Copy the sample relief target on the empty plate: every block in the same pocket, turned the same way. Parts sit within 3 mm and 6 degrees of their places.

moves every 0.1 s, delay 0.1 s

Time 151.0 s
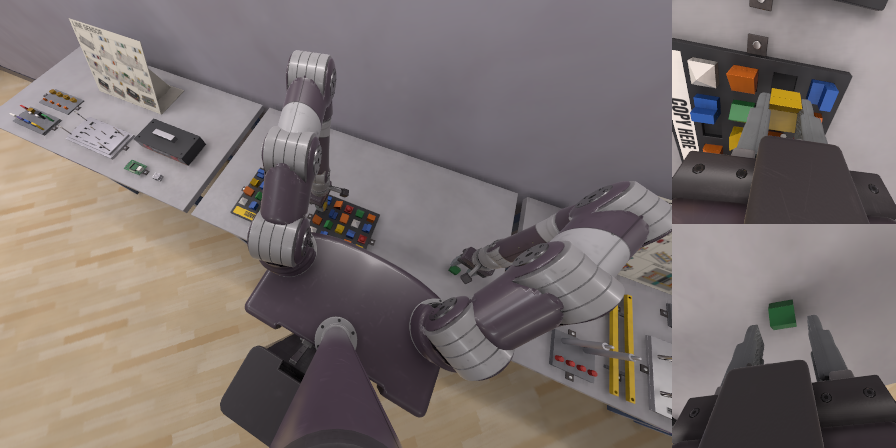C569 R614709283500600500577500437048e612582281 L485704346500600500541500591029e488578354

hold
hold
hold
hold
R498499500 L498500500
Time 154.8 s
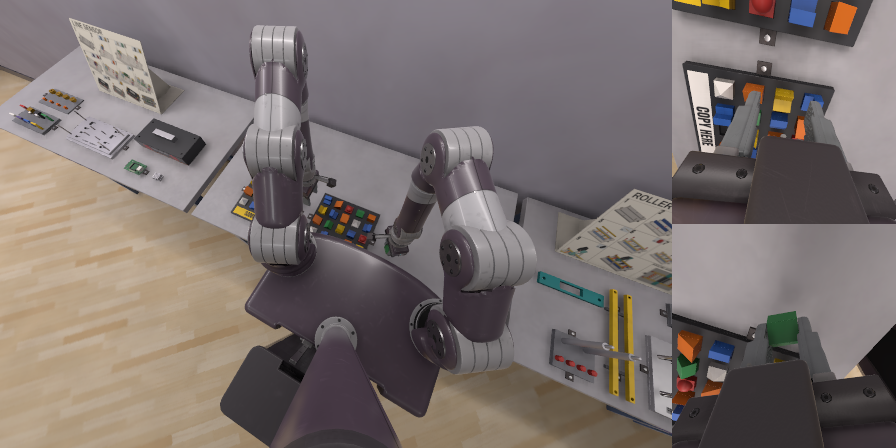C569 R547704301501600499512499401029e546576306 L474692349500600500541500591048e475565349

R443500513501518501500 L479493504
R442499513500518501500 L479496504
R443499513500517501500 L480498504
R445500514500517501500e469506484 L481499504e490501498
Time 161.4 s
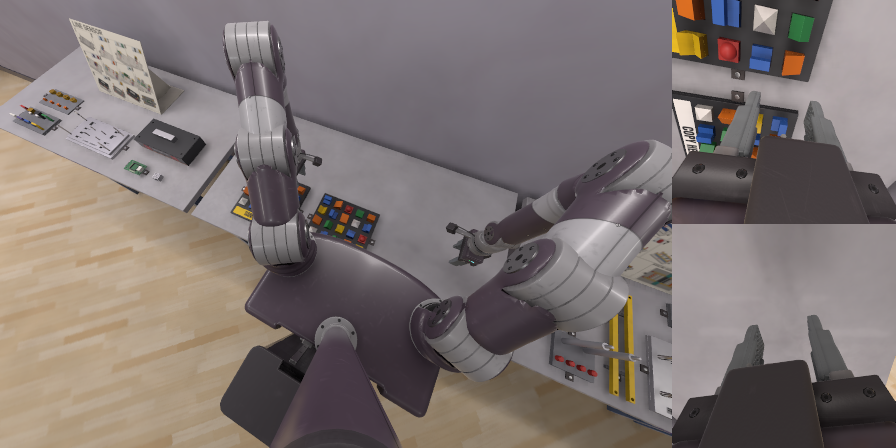C569 R602690290499600501458500409048e597562284 L463689367500600500541500591048e465564349

hold
hold
hold
hold
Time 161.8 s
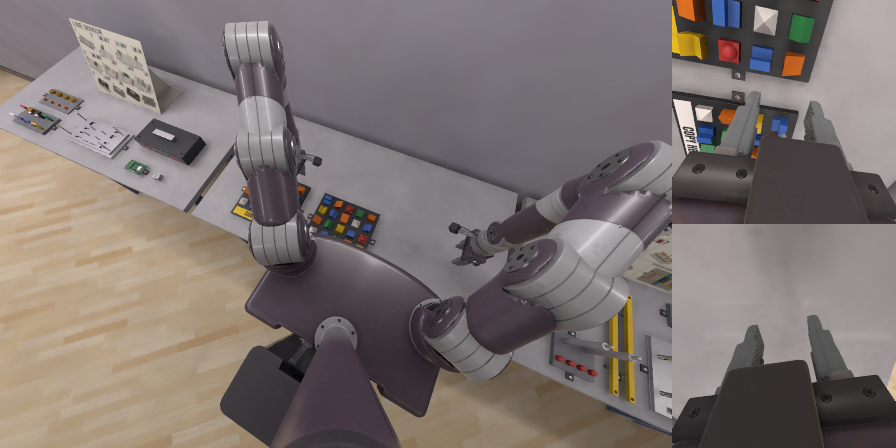C569 R604689290500600500458500409048e598562283 L463689367500600500541500591048e466564349

hold
hold
hold
hold
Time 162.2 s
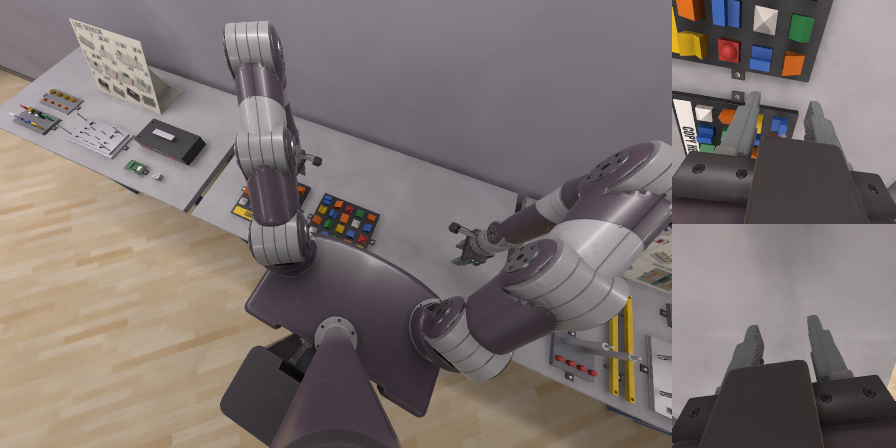C569 R604689290500600500458500409048e598562283 L463689367500600500541500591048e465564349

hold
hold
hold
hold
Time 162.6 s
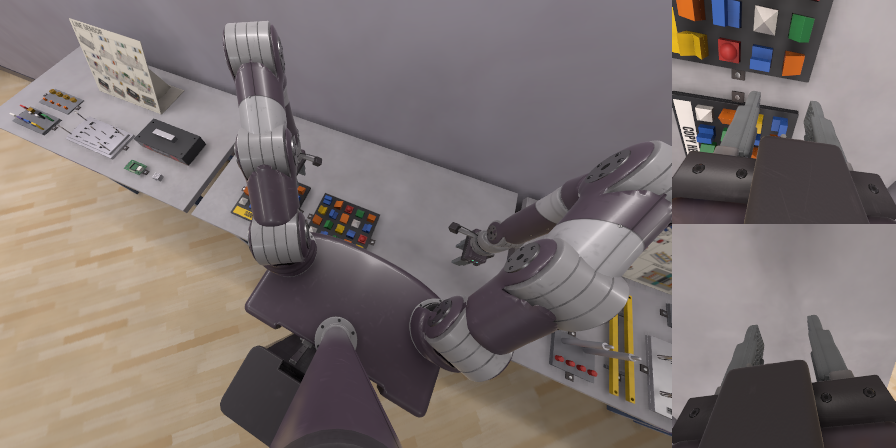C569 R604689290500600500458500409048e598562283 L463689367500600500541500591048e466564349

done
